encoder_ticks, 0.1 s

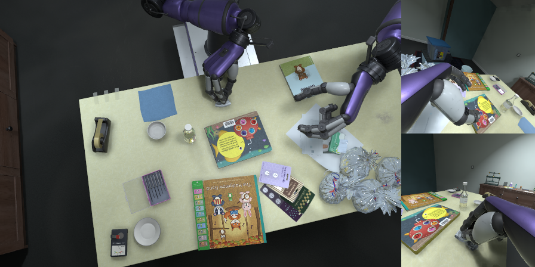R joints 1 3 -51 112 -61 -105 114, 565 -154 34, 56 -6 -82, 25 -94 24, 0, tips 27 70 218, 42 86 219, 11 91 221, -18 75 98, -39 73 89. L joints 44 45 -56 102 82 -31 43, 759 94 223, -15 -83 -53, -98 17 0, 95, tips 27 -22 217, 41 -143 220, 11 -143 219, -17 -70 115, -37 -68 104. Torso joints 534. Camera 986 -352 1157, -24 6 -97, 22 98 0
2058,2085,1468,3318,1356,853,3346,0,27,70,218,42,86,219,11,91,221,-18,75,98,-39,73,89,2549,2564,1415,3203,2980,1701,2538,95,27,-22,217,41,-143,220,11,-143,219,-17,-70,115,-37,-68,104,534

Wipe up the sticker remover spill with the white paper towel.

2061,2074,1451,3306,1347,845,3355,0,28,89,212,39,79,216,10,79,215,-18,75,97,-38,74,89,2549,2564,1415,3203,2981,1701,2537,95,27,-22,217,41,-143,220,11,-143,219,-17,-70,115,-37,-68,104,535
